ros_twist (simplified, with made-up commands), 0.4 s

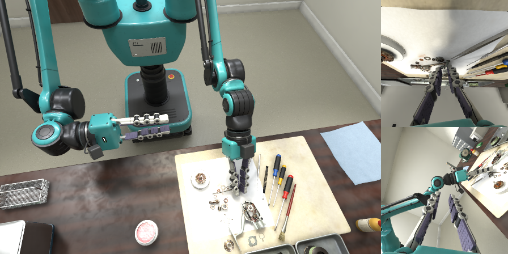R 700 20 993, 0 100 -1, 29 -1 -96, 24. L 857 223 835, 69 0 -72, -18 97 -17, 15. Camera 960 29 1436, -48 13 -87, 18 98 4

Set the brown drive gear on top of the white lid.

right_twist: {linear: {x: 0.000, y: 0.000, z: 0.000}, angular: {x: 0.00, y: 0.00, z: 0.00}}
right_gripper: {position: 0.024}
left_twist: {linear: {x: 0.000, y: 0.005, z: 0.000}, angular: {x: 0.00, y: 0.00, z: 0.00}}
left_gripper: {position: 0.007}
